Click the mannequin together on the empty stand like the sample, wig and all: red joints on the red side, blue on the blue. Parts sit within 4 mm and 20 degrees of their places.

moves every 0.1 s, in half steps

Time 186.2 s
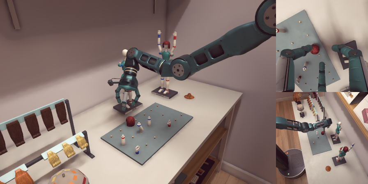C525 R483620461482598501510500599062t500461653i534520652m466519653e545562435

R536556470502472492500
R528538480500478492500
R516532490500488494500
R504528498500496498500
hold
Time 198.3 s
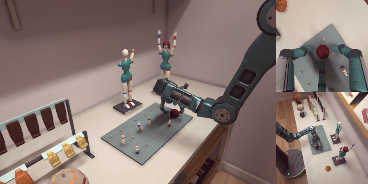C525 R546634471530591527476535409061t500461652i534519652m467519652e579594403

R500524500
R500512500
hold
hold
hold
Rt500504500i495497500m504498500
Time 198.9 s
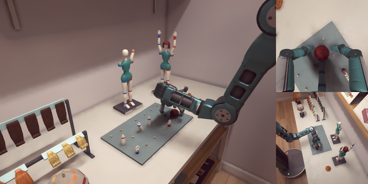C525 R546637471530592527476535409061t500461652i534519652m467519652e579594402

Rt500510500i491495500m509495500
Rt500511500i490494500m510494500
Rt500511500i491495500m510494500
Rt500501500i497498499m502499499
Rt500508496i487492494m512493494
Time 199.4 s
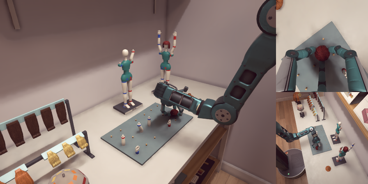C525 R546637471530592527476535409042t500471653i526515653m475515653e579594402

Rt500516492i477487487m521488488
Rt500520491i475486486m525486486
R500492500i475485486m525485486
R500476500
R498458502
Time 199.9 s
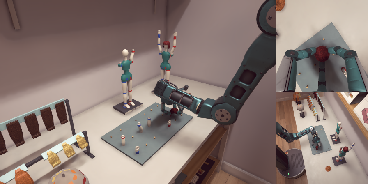C525 R546634471530592527476535409038t500473651i523514651m476514651e579594403

R492444504
R478426512500498498500
R458408524500496496500
R442398532500494496500
R434394536500494496500
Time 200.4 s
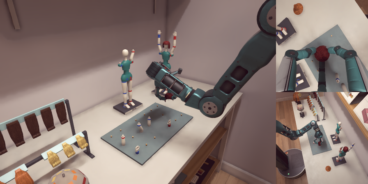C525 R537612477531591528480535409038t500473651i523514651m476514651e569590409

R430394538500492496500
R432396538500490496500
R432394536502488498500
R432394536502486498500
R432394536502486498500
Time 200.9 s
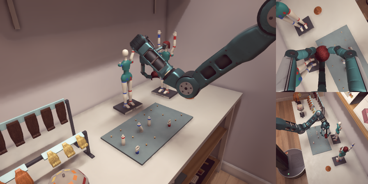C525 R519584487530590532490536407038t500473651i523514651m476514651e549575421

R432394536502484498500
R432394534502482498500
R432394534502480498500
R430396534504478500500
R426398536504476500500
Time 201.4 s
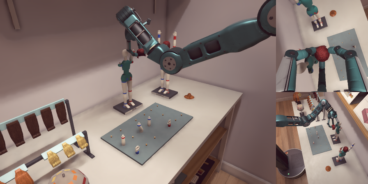C525 R501557496526589538507538408038t500473651i523514651m476514651e534553429

R424416535502474502500
R422438533500474504500
R430470526496476508500
R442498522492480510500i475487487
R462514514492488510500
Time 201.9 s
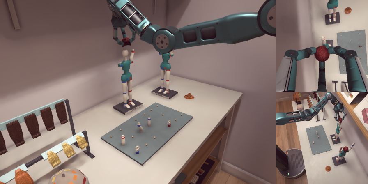C525 R483547504514591539523536410038t500473651i523514651m476514651e527534434

R484514506
R496508502
Ri475487487
Ri475487487
Ri475487487
Ri475487487
R500504500i475487487
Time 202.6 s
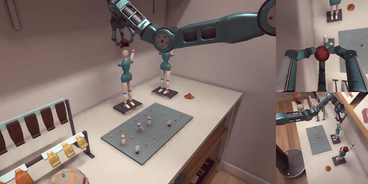C525 R482548504512591539524535409038t500473651i523514651m476514651e528534435

R500512502i475487487m525485485
R500518502i475488487
R500522502i475488487
R500524502i475488487
R500524500i475488487
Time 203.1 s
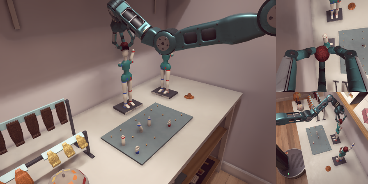C525 R482553505512591539524535409038t500473651i524514651m476514651e528536435

R500522500i475488487
R500520500i475488487
R500518500i475488487
R500512500i475488487
R500510500i475488487
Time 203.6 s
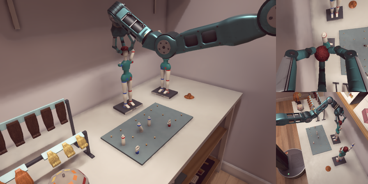C525 R482558505512591539523535409038t500473651i524514651m476514651e529539434

R500508500i475488487
R500508500i475488487
R500508500i475488487
Ri475488487
R500502500i475488487
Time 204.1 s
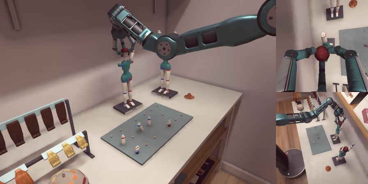C525 R482560505512591539523535409038t500473651i524514651m476514651e530541434

R500500500i475488487
Ri475488487
Ri475488487
R500504500i475488487
R500512500i475488487
R500518500i475488487
R500522498498498498500i475488488m525485486
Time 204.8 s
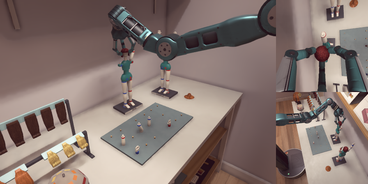C525 R482561505512591540523536410038t500473651i524514651m476514651e530541434

R500522500i475488488m525485486
Ri475488487m525485486
R498522502i475488487m525485486
Ri475488488m525485486
Ri475488488m525485486
R500514500i475488488m525485486
R500500500i475488488m525485486
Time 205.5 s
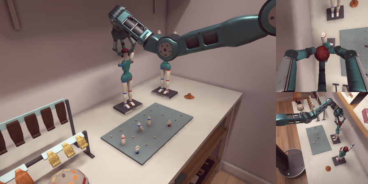C525 R482560504512591539524536410038t500473651i524514651m476514651e530542434

R498494502i475488487m525485486
R498494502i474488487m525485486
Ri474488487m525485486
Ri474488487m525485486
Ri474489487
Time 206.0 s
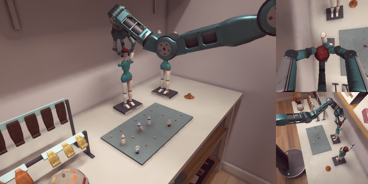C525 R482560505512591538524535409038t500473651i523514651m476514651e530541434

Rt500516493i477490488m523486487
Rt500507498i489495496m511493496
Rt500499500i500500501m500500501
Rt500499500i501500500m499500500
Rt500498499i501501499m499501499
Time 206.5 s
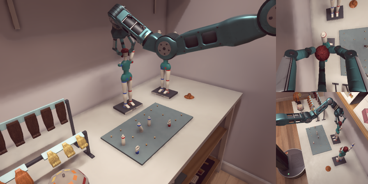C525 R482560505512591539524535410042t500472651i525515652m474515652e530540434

Rt500498500i501501499m499501499
Rt500496500i503502499m497502499
Rt500498500
Rt500498500i503502500m497501500
Rt500498501i503502501m498501501
Rt500497501m498501501
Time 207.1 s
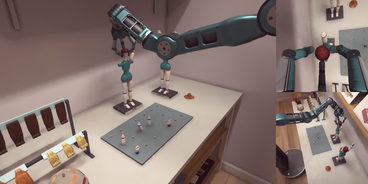C525 R482560505512591538525535409051t500467651i530517652m470517652e530540434

R500494500t500497501
R500484500
R500472500t500498501
R502466498
R498464494m499501500
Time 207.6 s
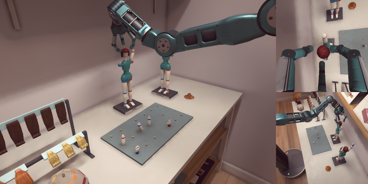C525 R482554504512591539524535410054t500464652i530518652m470517652e529538434

R494468488502500500500
R482486464500498500500
R472512436498494500500
R471536418494494500500
R481554416492496500500
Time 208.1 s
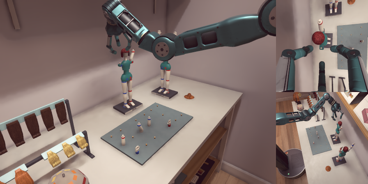C525 R477555491511592537527533410055t500464653i530518652m469518652e526540428

R495562424490500498500
R510568432492504496500
R518568438494506496500
R522570440494504496500
R526570442496504496500
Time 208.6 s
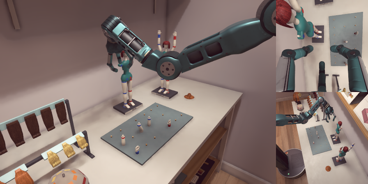C525 R480573473514594531526527407055t500464653i530518652m469518652e529554418

R528572444496504494500
R530572446
R532572446498502496500
R534572446500502496500
R536570446500502496500
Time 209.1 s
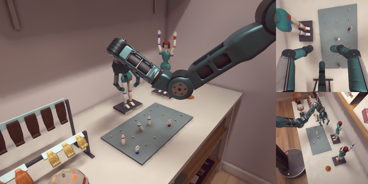C525 R488592459518594530524525406055t500464653i530518652m469518652e538570409

R536568446
R536568448
R534568450
R534568452
R530564458498500500500
